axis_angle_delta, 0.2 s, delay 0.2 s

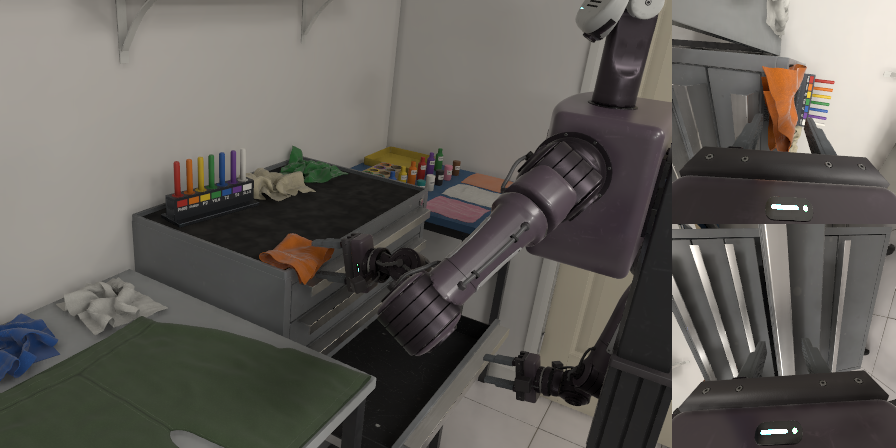R 207 -150 642, 98 -1 -20, -20 0 -98, 50. L 513 185 977, 97 -1 -22, 22 0 97, 60. Base. Camera -105 1159 1545, 48 -79 -39, -84 -54 7

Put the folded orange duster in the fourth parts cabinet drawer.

right position: -1.2 0.0 0.3; rotation: -0.43 0.70 0.57 0.1
left position: 1.4 0.0 -0.2; rotation: 0.48 0.87 0.15 0.1
base: 0.0 0.0 0.0
